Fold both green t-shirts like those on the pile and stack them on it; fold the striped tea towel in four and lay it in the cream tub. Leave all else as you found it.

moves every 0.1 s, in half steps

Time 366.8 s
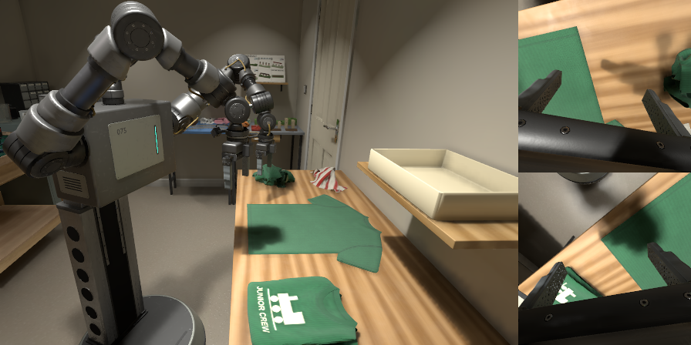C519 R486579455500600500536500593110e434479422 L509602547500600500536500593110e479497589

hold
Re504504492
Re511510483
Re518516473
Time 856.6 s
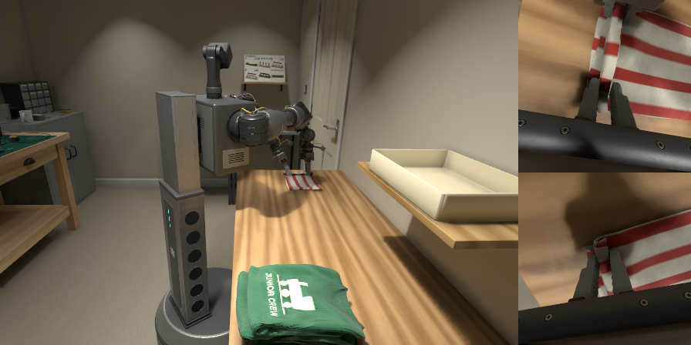C519 R572633625508599485505484401016e547546580 L546632624549587489505485401016e482543678

R500500506502500500500 L502500508502500500500
R499502514504500500516 L501502516504500498517
R499502520506500498500 L499502520508500498500
R499504522508500498500 L497504522508500500500
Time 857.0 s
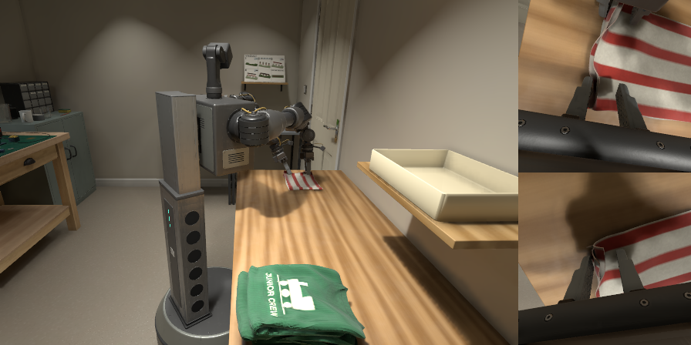C519 R572634627508599486505486401032e546546581 L546632626549586491505486401033e481543679

R499504522510500501500 L499502520510500501500
R501506520510500501504 L501504522510500501503e504490496
R499504522510500501500 L501502520510500501500e506488494
R499502524510500501500 L499502522510500501500e502486496
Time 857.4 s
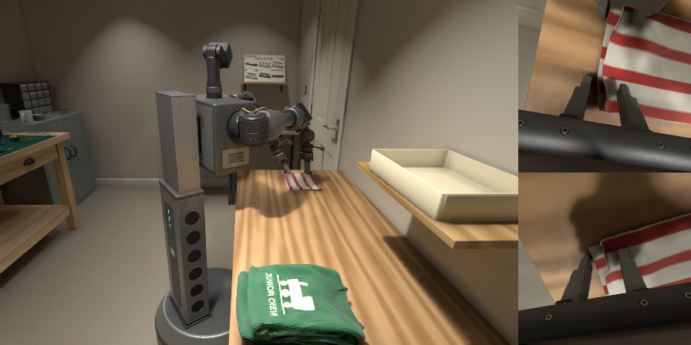C519 R572635631508599493505492400036e547547580 L546633630549587496505493400036e482541678

R499500524510500501500 L497502522510500501500e500492498
R499500522510500501500 L497500522510500501500
R499500522510500501500 L497498522510500501500
R499500520510500501500 L497498522510500501500
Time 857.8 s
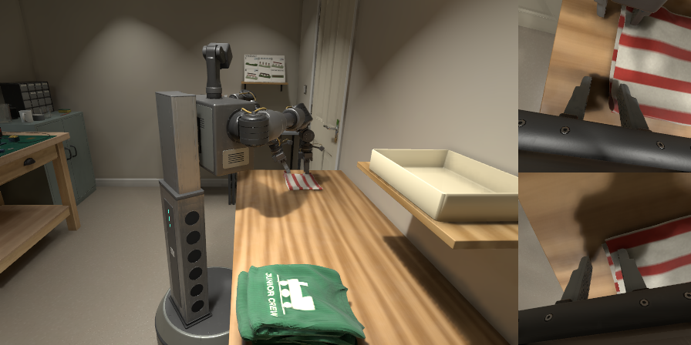C519 R572635636507600499505499400036e547547580 L546633634549587502505499400036e482540678

R497500522510500501500 L497500522510500501500
R495500522510500501500 L497500520510500501500
R497500514 L497500514
R500500506504500500500
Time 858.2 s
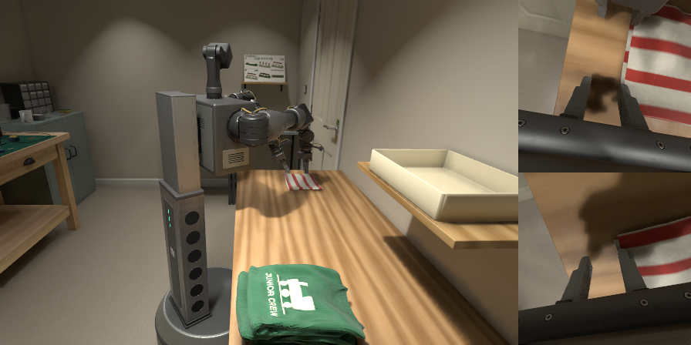C519 R571635639507600504505504400036e548547579 L545633638549587507505505400036e482539677

hold
hold
R500498500
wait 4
R502464492494502500500 L494470500494498504503
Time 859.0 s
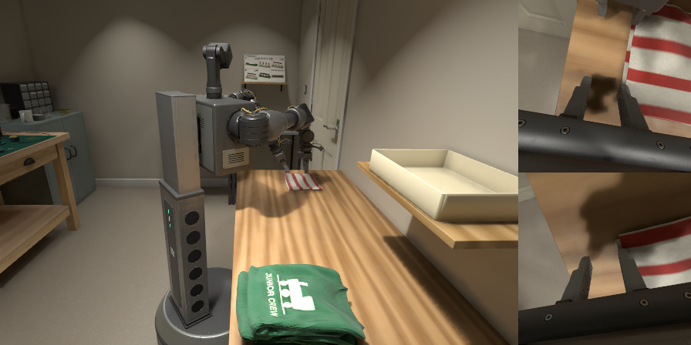C519 R571635640507600506505505400036e549547579 L545633638549587507505505400036e482539677

R505434480490504501503 L488442501490496507500
R506424462490514501500 L482436501489484509500
R503446442494524504500 L478456499493472512500
R508464420498532504500e588444425 L482476493495464512500
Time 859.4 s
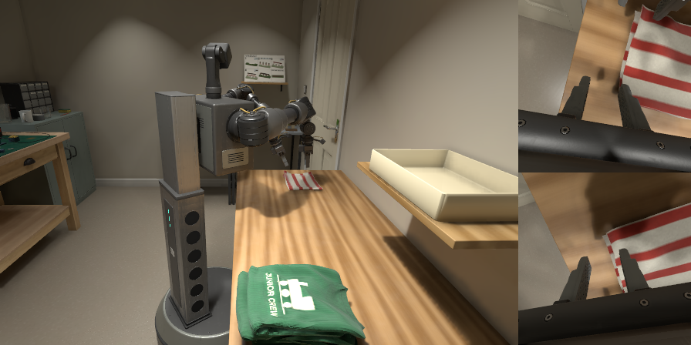C519 R572624634507600500497500400039e552539576 L542624639543590506514500401039e480531678

R514472403500534504500e599446405 L486482491497460512500
R510478394502534504500e594448399 L487488489497460512500
R504482398500534504500e575458406 L485488489497462510500
R501490410502534504500e561470417 L486494491493462510500
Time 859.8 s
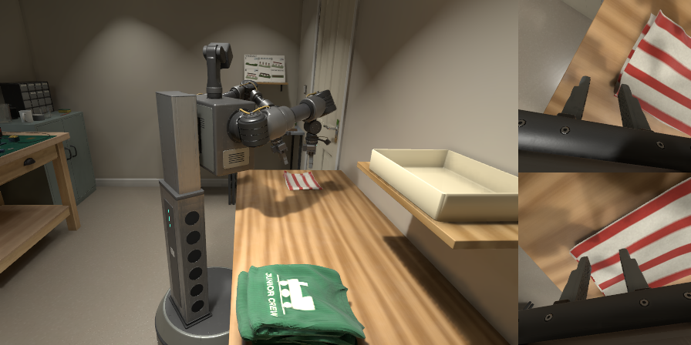C519 R574619616504600499476501403039e569529558 L539621637534593514538500407039e486526671

R500496424502536502500e550490429 L493498490491464510500
R498500436502536502500 L499502490487464509500
R493502442502536502500 L501502488486466507500
R487502445504536502500e529496446 L499502488482464505500e502502500
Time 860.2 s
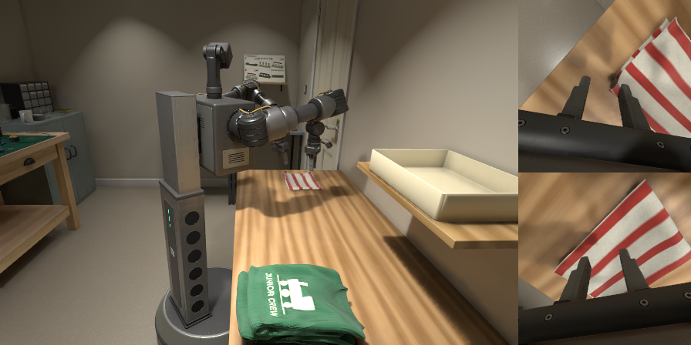C519 R573619603503600500454502411039e578528546 L538621635526596514559496419039e489525668

R481500447504536502500e525486447 L499500488482464505503
R477500449504536502500e521486451 L501500488482464505500
R475500452504536502500 L503502486482466507500
R472502456504538502500 L503504488482466507500
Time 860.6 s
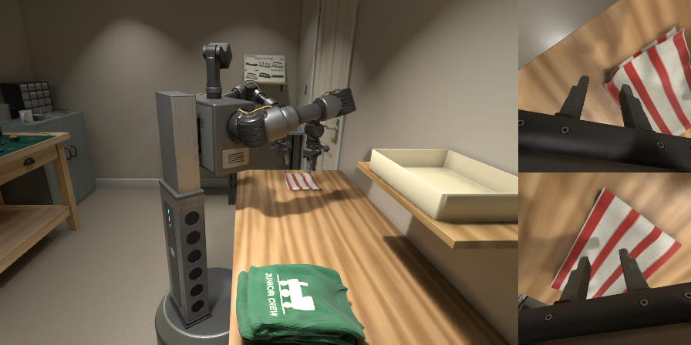C519 R569619593503600503434504425039e582526536 L538621632520598508576490436042e489527668

R470502462504536502503 L503502488484466507500
R468502466504536502500 L503500486484466505500
R466502472506536502500 L503500484484464505500
R465502478506538502500 L505502484484464505500
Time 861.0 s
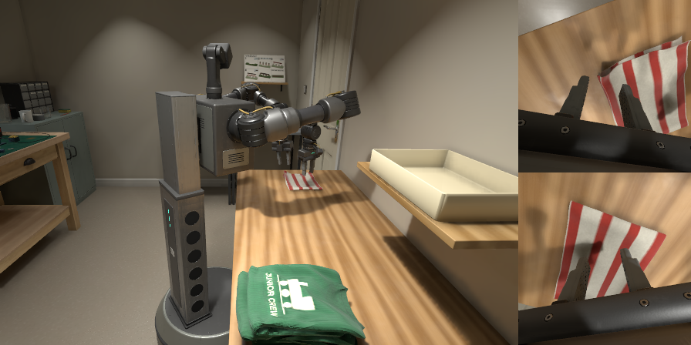C519 R564619587502600505420505440042e585528531 L539621630515599501587487453042e489529669

R463504486504538502500 L505504484484464507500
R461506490504538502500 L507506484488466505500
R456512494502538500500 L507508484490466505500
R452516493504538500500e490510528 L507512482492466508500
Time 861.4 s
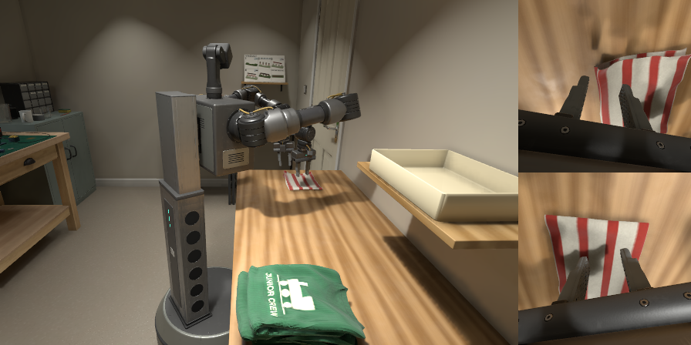C519 R556620584503600508407506464042e585530531 L540622627511599495597488478042e490532669

R446520493504540500500e486510537 L507512482494464508500
R444522495504540500500e479500545 L507516480494464508500
R444524495502538500500e475494551 L509516482494466506500
R462516498502526500500e480490537 L507510488496478504500
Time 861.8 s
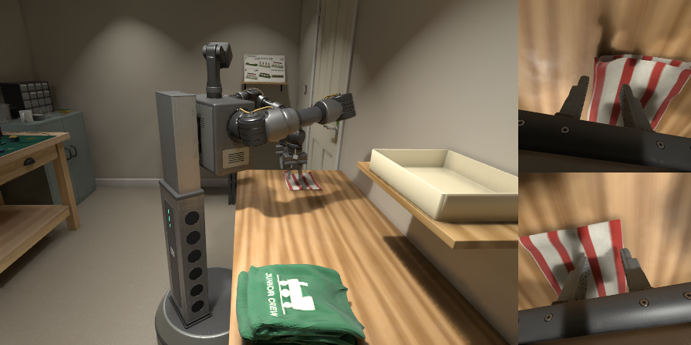C519 R546624583506599509401507489042e582530539 L542625623508599493600492502042e493536666

L502504496498490502500
hold
hold
hold
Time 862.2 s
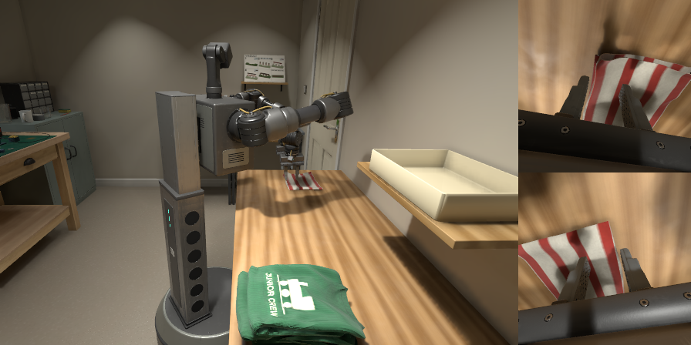C519 R544625583506599509400507495042e581529541 L542626623507599492600493506042e493537666

R500500500
hold
R500502500
L500500500
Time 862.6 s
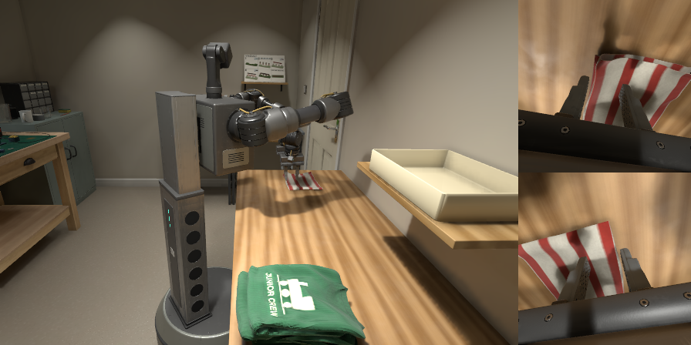C519 R544625583506599509400507495042e581530541 L542626623507599492600493506042e493537666

hold
hold
R498510500500500498500 L498510500
R498520498 L496520500500500498500
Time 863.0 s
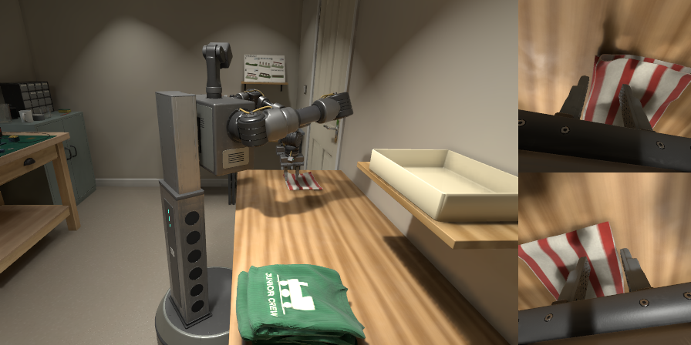C519 R544627583507599509400507495042e581530541 L542627623508599492600493506042e493537666

R498528498500500496500 L496528500
R498528498 L498528500500500498500
R496528498500498498500 L498528498500500498500
R498528498500498498500 L496528498
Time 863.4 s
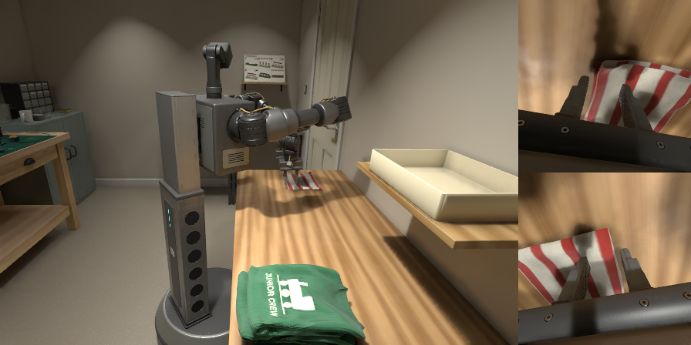C519 R544632583508599509401509494042e580534543 L541632623509599492599492506042e493541667

R498528498 L496528498500500498500
R498528498500500496500 L498528498500500498500
L498518500
L500508500500500498500
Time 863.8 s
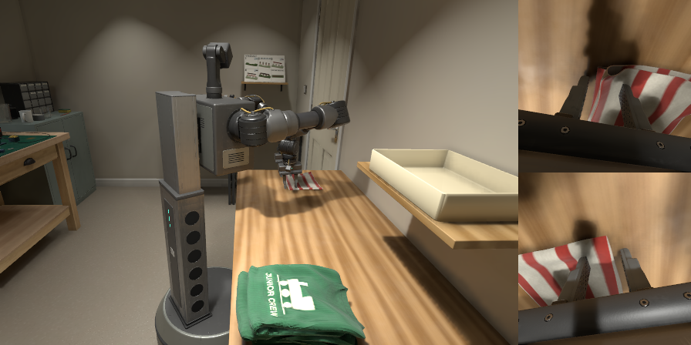C519 R543636582510599509401511494042e580539545 L541636623510599492599491506042e493545667

R500500500
hold
hold
hold
R500502500 L500504500
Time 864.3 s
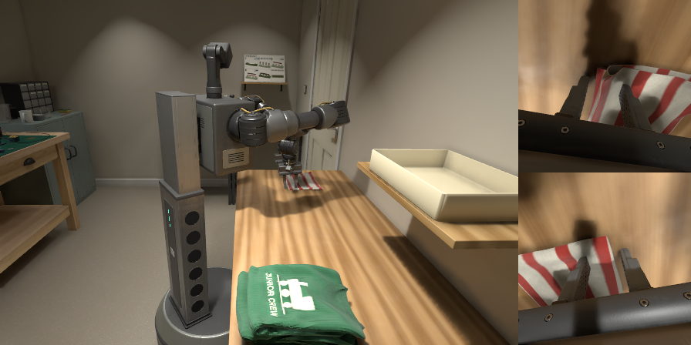C519 R544636582510599509401511494042e580539545 L541636622510599492599490506042e493545667

R500506500 L500506500
R500508500 L500508500
L500506500
R502508500 L500508500
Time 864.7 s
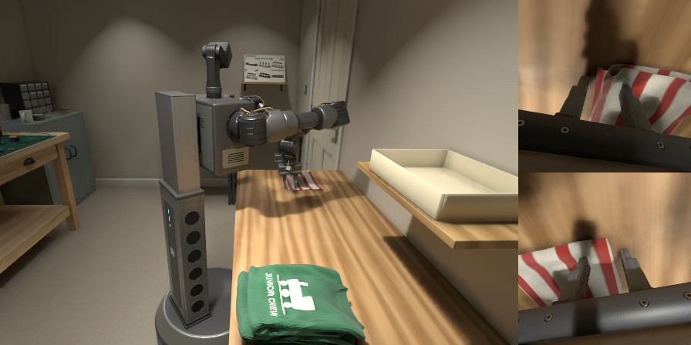C519 R543637582510599510401510494042e580539545 L541637623510599492599490506042e493545667

R502506500498500500495 L502508500500500500495
R504506500 L504506500498500498500
R508506500500500498490 L508506500498500496492
R512504501500500496500 L512506501498500494500
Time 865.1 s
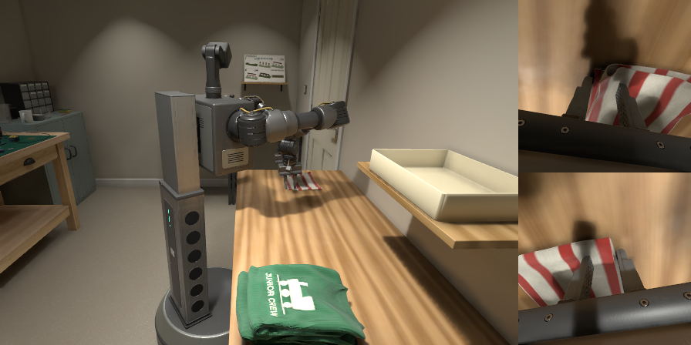C519 R544637582510599509401510494033e580539545 L541637622511599492599490506033e493546667

R512504503500500494494 L512506501500500494493
R512504503500500492500 L514504501500500492500
R510506503500500492494 L510504501500500492494
R514506503502500492500 L512506501500500492500
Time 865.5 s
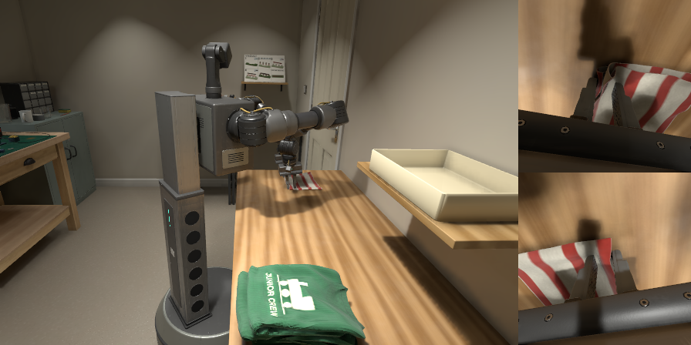C519 R545637582513599509401514494023e579539546 L542637622515599492599486506022e493546668

R512504501500500492494 L510506501500500492495
R514504501501500490500 L512504501501500490500
R510504501501500490493 L510504501500500492492
R508506500
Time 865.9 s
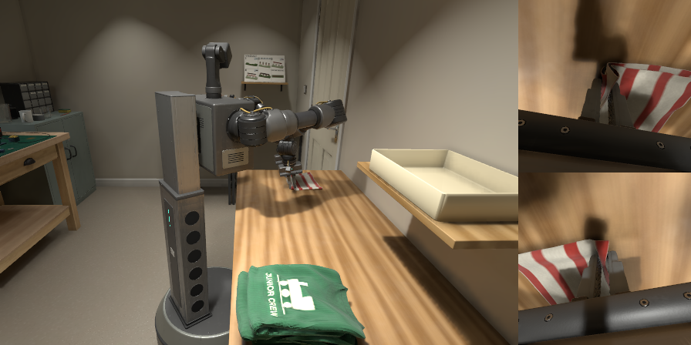C519 R546637582518598509402519494011e578539549 L544637622519598493598481506011e492547669

hold
hold
R506504500500500500494 L502504502500500498495
R506506500500500500494 L502506502498500498495
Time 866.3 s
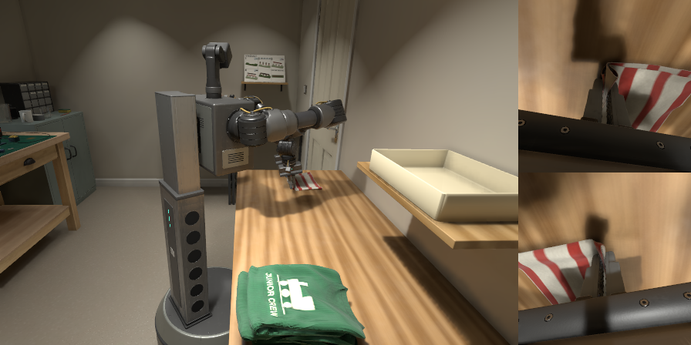C519 R546637583519598510402520494005e578539549 L544637622521598493598480506007e492547669

L502506502
hold
hold
R502504500500500500490
R502506500
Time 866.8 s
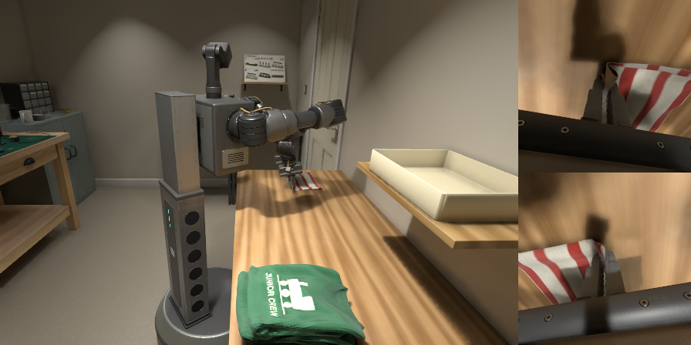C519 R547637583519598510402520493005e578539549 L544637622521597492598479506007e491547669

L502504502
hold
hold
R500506500 L502506502
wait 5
L500504502
hold
hold
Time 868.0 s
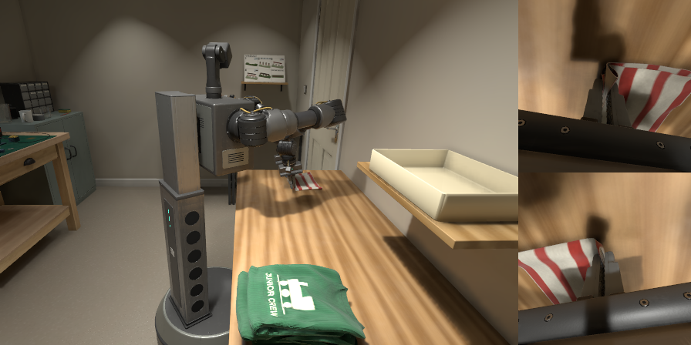C519 R547637583520598510402520493004e578538549 L544637622521597492598479506007e491547669

R500504498 L502502502502500502500
R500500498 L502498502
R500496498500500500500 L502494502
R502490500e494476504 L502486502502498500500
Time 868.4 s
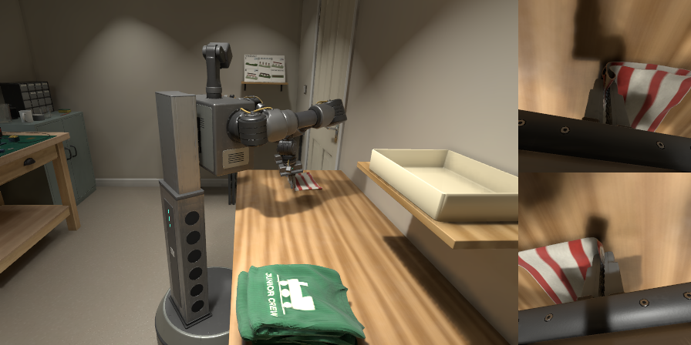C519 R547636583520598510402521493003e578538549 L544636622520598493598480506005e491546669

R504476500500500498500e488454507 L506474502502498498500
R508462500e486444503 L508462500500500496500
R510450501500500496500 L512452501500500496500
R514446501 L514446501500500496500
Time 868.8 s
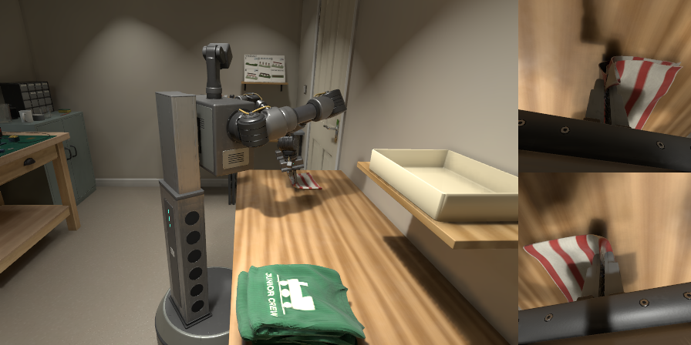C519 R548629583522597510403522493003e576529549 L546629623523597493597478507004e491542669

R518440501500500496500 L518440501500500496500
R520438501500500494500 L518436501500500496500
R520432503500498494500 L520432503500498494500
R520428503500498492500 L522428503500496492500
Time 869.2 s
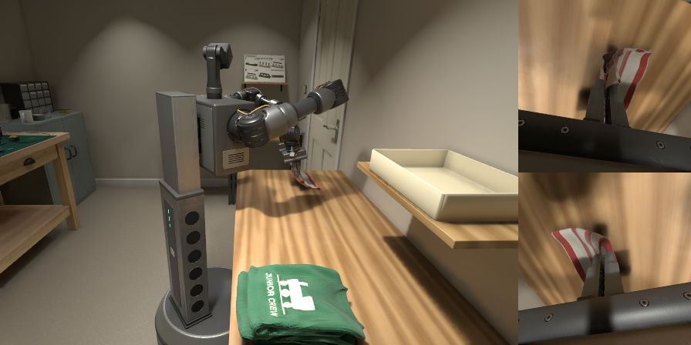C519 R552617583525596511404525493003e575519546 L550617623526596494596475507004e491535669

R524424503500496492500e485426473 L522426505500496492500
R526426503500494492500e475414475 L520424503500496494500
R528428506500492494500e476418469 L514426505502492494500
R526432507500486494500 L506432502502486492500
